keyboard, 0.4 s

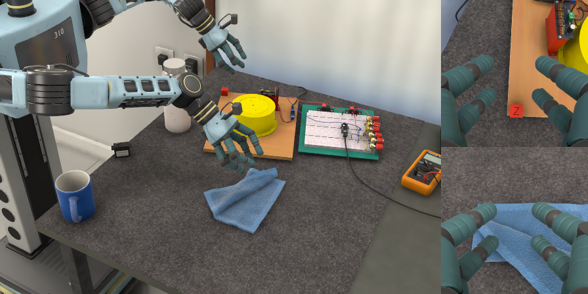R 67 779 989, 68 65 -34, -45 0 -89, 31, tips 19 -24 131, 19 24 131, -19 25 131, -19 -24 131. L 48 751 1417, 62 78 -9, -13 0 -99, 37, tips 19 26 131, 19 -27 131, -19 -27 131, -19 26 131. Camera 1627, 0 60 80, 100 0 0

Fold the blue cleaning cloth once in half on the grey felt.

R> a54 s31 i1 e5 j1 x1
